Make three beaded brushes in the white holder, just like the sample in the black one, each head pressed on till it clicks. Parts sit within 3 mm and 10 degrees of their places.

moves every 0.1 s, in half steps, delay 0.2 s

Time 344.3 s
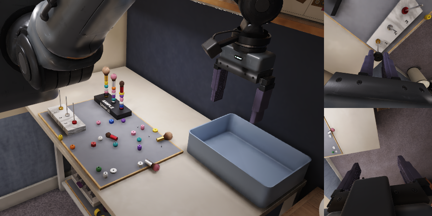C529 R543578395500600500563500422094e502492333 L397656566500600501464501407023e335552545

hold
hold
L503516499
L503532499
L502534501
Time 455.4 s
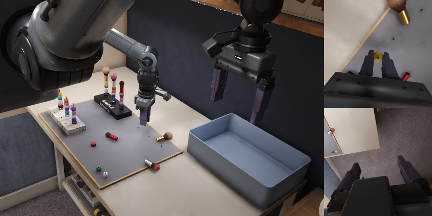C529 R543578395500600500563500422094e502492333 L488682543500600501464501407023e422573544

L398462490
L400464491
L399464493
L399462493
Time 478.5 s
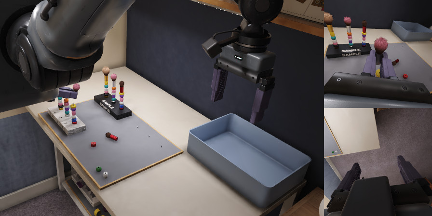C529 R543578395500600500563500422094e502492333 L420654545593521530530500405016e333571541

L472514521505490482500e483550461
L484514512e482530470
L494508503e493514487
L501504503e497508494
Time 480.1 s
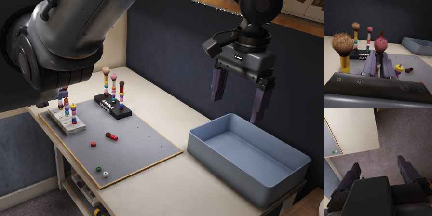C529 R543578395500600500563500422094e502492333 L409659553589500546546500411016e330589529

L501522494e498512487
L498526492e498512487
L499528490e497512489
L499526490e497506494
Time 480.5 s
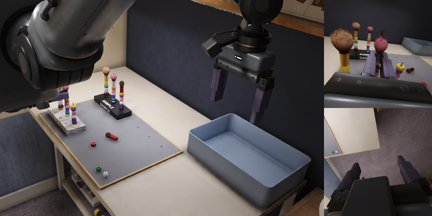C529 R543578395500600500563500422094e502492333 L410660554589498546546500411016e329592527

hold
hold
hold
L497514494
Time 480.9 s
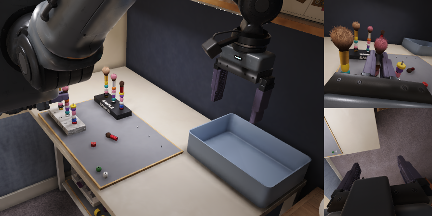C529 R543578395500600500563500422094e502492333 L410661553589497546546501411016e329593525

L497506496
L497500496e489482503
L498494499e486484497
L500492500e494490499
hold
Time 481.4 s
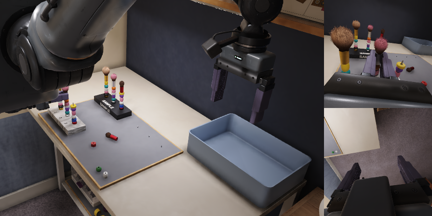C529 R543578395500600500563500422094e502492333 L409661553589500546546500411016e328591526

hold
hold
L500504500
L500508500500500500522
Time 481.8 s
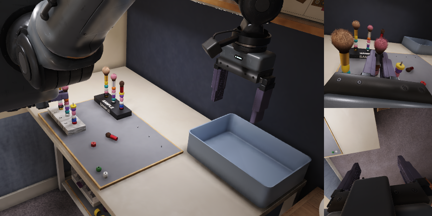C529 R543578395500600500563500422094e502492333 L409661553589500546546500411016e327590526

L500506500
hold
L500502500
hold
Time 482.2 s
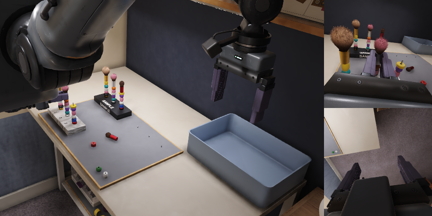C529 R543578395500600500563500422094e502492333 L409661553589500546546500411016e327591525

hold
hold
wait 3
L484500491e484498487
L470500479499502502500e475492479
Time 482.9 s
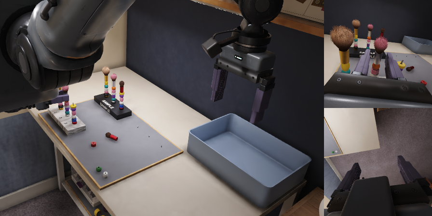C529 R543578395500600500563500422094e502492333 L409662553589500546546500411038e327591525

L473504458494508506500e474480486
L491502445493514510500e476472494
L510504435492518514500e483464507
L524506431490522518500
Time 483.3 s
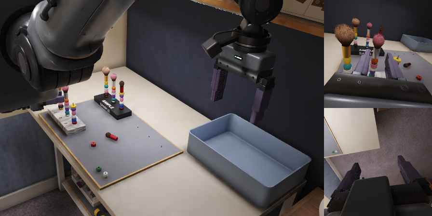C529 R543578395500600500563500422094e502492333 L405662547590504543543499410038e322587522

L531506430489524519500
L531506430491524520500
L532506429491524520500
L531506430493524521500
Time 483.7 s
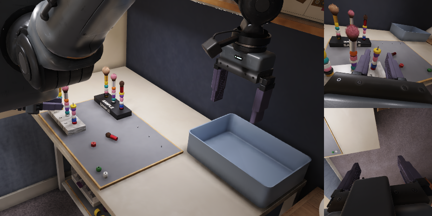C529 R543578395500600500563500422094e502492333 L410663531594519527528497404038e322579528

L531506435495524522500
L532508440495524522500
L537508454497524521500
L541510467499524522500
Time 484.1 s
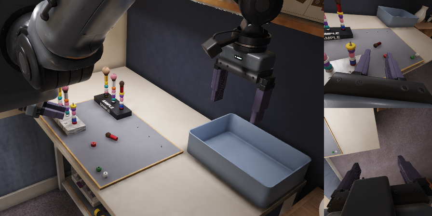C529 R543578395500600500563500422094e502492333 L416664518594534511513496401038e323574531

L544514485501524523500
L547516498501524523500
L551516514502524522500
L554518527504524523500
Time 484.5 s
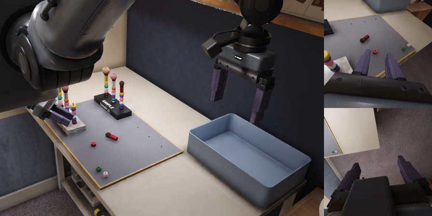C529 R543578395500600500563500422094e502492333 L425667510587549494496496400038e326571535

L555520532505524523500
L554522534506524522500
L554522534506524522500
L553520536508524523500
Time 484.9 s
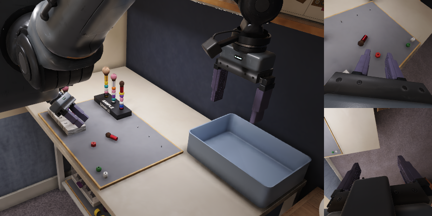C529 R543578395500600500563500422094e502492333 L437671515575563481478497402038e331574538

L554522534509526521500
L554526530510524519500e576550516
L549528520508518514500
L536530508507512508500
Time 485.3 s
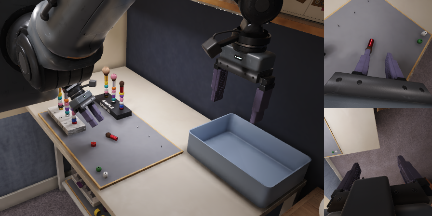C529 R543578395500600500563500422094e502492333 L451676524558576472459499409038e346588541

L519522499503506506500
L508510498
hold
hold
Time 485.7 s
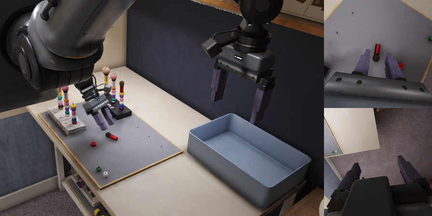C529 R543578395500600500563500422094e502492333 L458681525551581471452500412038e354593542

hold
hold
L511516492
L522532485
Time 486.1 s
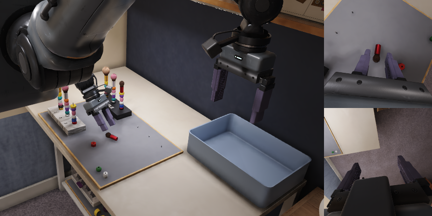C529 R543578395500600500563500422094e502492333 L458682525551581471452500412038e354593542

L531542480501500498500
L529542484
L519530490
L508512498
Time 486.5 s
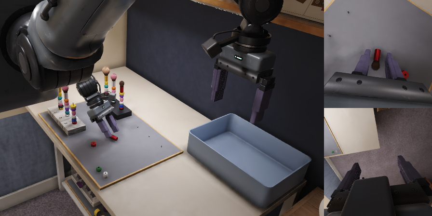C529 R543578395500600500563500422094e502492333 L463689522552581472452500412038e359598540

L502502501
hold
L500500500500500500462
hold
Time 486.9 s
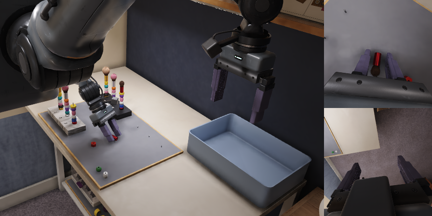C529 R543578395500600500563500422094e502492333 L465692521552581472452500412038e362601538

hold
hold
hold
hold
hold
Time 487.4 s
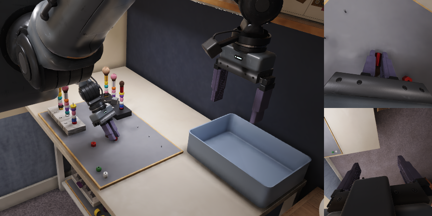C529 R543578395500600500563500422094e502492333 L465692521552581472452500412016e362601538

hold
L497486501501500503500
L493472501502500505500
L483466507508502514500
L472468510514502524500
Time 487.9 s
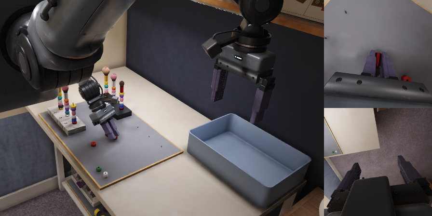C529 R543578395500600500563500422094e502492333 L464689522551582472452500412016e361601539

L464472512515502531500
L461476513517504532500
L461478513519504533500
L461478513518504535500
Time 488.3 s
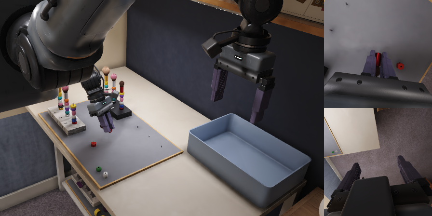C529 R543578395500600500563500422094e502492333 L458683524535592481451500413016e362596543

L461476513518504535500
L461476513519504533500e556480519
L462476511520502531500e560470524
L466476513519502528500e565458526
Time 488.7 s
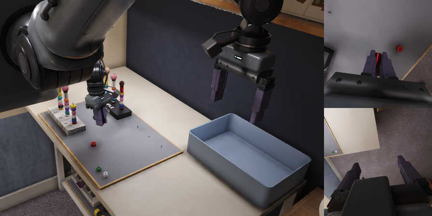C529 R543578395500600500563500422094e502492333 L448677527508600495448500415016e373592547

L467478510516504529500e578434533
L466478511516504529500e589414533
L466476513518502530500e597408523
L460472515520502531500e603410508
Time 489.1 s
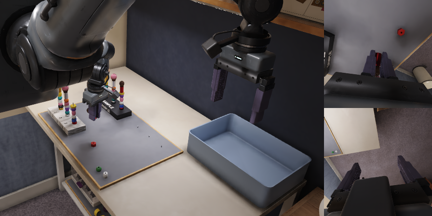C529 R543578395500600500563500422094e502492333 L441673529489599507446500416016e384584552

L459470516520502531500e607416492
L459470516520502534500e606422480
L460470515520502534500e604438468
L463468514521504532500e597448460
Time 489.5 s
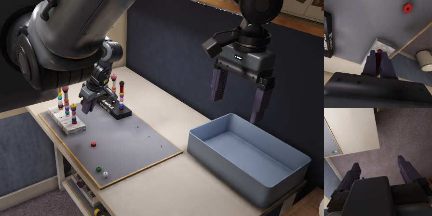C529 R543578395500600500563500422094e502492333 L433667533468592522444501417016e405564554

L463468514521504532500e592460452
L461470513521502532500e589470446
L466474513520502529500e578482445
L474486511516502525500e557502454
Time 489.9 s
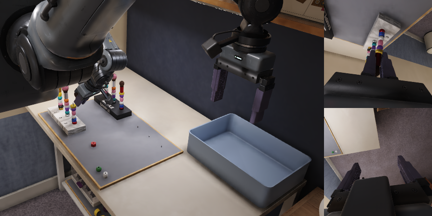C529 R543578395500600500563500422094e502492333 L424660536448577537442500419016e426552546

L483498507509502516500e535510469
L490504501505500507500e518512484
L498504499502500501500e505506496
Le500502500
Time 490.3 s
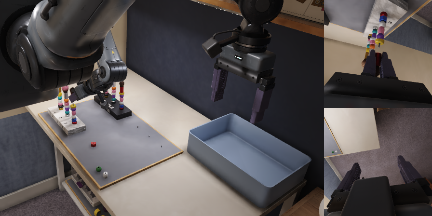C529 R543578395500600500563500422094e502492333 L419657539438564546441500419016e439551536

hold
hold
L501508503
L501514503
L499516502
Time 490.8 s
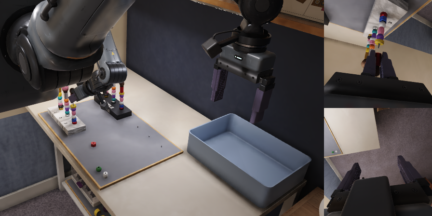C529 R543578395500600500563500422094e502492333 L419658538438563546441500419016e440552535

L500514500
L501512498
L501512498
L499514497
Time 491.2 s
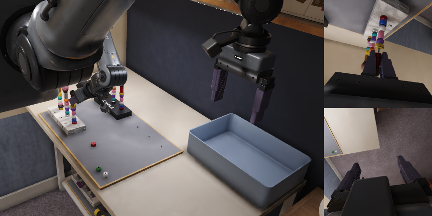C529 R543578395500600500563500422094e502492333 L419661539438563546441500419016e440555535

L500516496498500499500
L500520496
L501522494
L500526491
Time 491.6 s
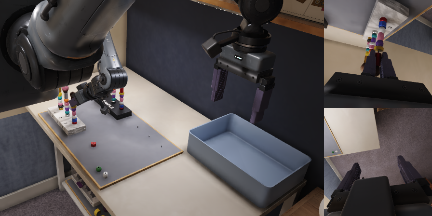C529 R543578395500600500563500422094e502492333 L419663539437562546441500419016e441557534

L499530490
hold
hold
L497514496
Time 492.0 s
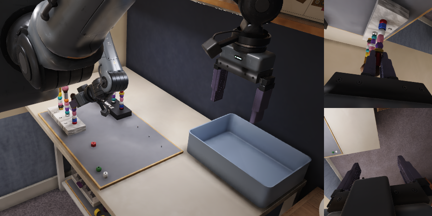C529 R543578395500600500563500422094e502492333 L419664539436561547441501419016e442559533

L498506499
L500500500
L500494500
hold
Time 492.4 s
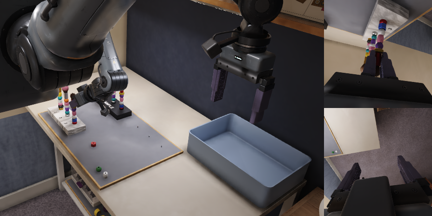C529 R543578395500600500563500422094e502492333 L419664539437563546441500419016e440557534

L500496500
L500498500
hold
hold
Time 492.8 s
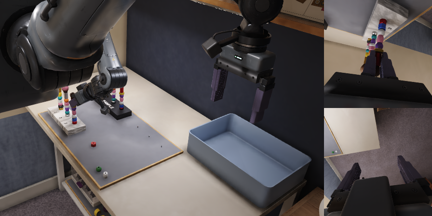C529 R543578395500600500563500422094e502492333 L419663539438564545441500419016e440556535

L500504500
L500508500500500500522
hold
hold
hold
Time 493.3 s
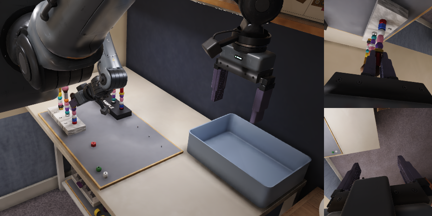C529 R543578395500600500563500422094e502492333 L419664539438564545441500419016e440557535

hold
hold
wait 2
L512488491
L527472480
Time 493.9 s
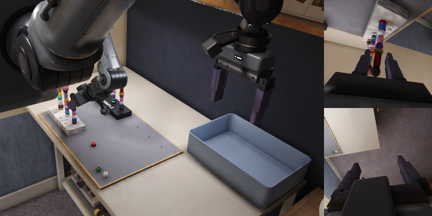C529 R543578395500600500563500422094e502492333 L419664539438564545441500419038e440557535

Re500500500 L540452472497500496500e528444474
L541436470496500495500e532414467
L538426475495500493500e517404473
L529424480491498491500e496402486
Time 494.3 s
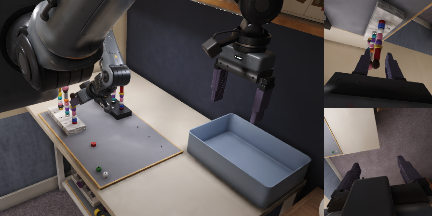C529 R543578395500600500563500422094e502492333 L424658535438565545441500419038e443551532

L524424481492498489500e480412498
L524424481492500489500e475412496
L523434483491500491500e479416484
L518446487495500493500e480434487
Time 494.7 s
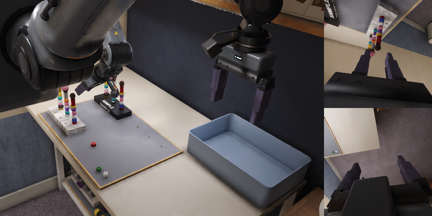C529 R543578395500600500563500422094e502492333 L432639529444572541441500419038e442525528

L511468492496500495500
L504488497
hold
hold
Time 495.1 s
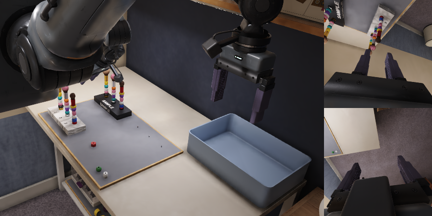C529 R543578395500600500563500422094e502492333 L435629527448576538441500419038e438515526

hold
L500500500
hold
hold
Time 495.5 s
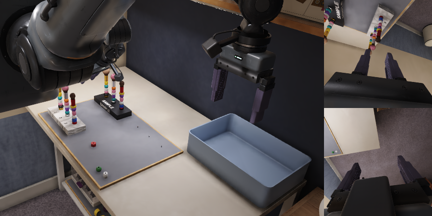C529 R543578395500600500563500422094e502492333 L435629527448576538441500419038e439515526

hold
hold
hold
hold
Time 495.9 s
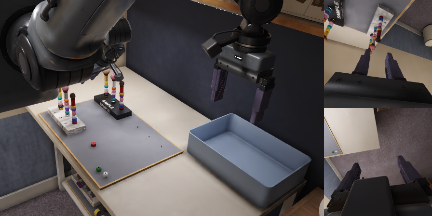C529 R543578395500600500563500422094e502492333 L435629527448576538441500419038e439515526

done
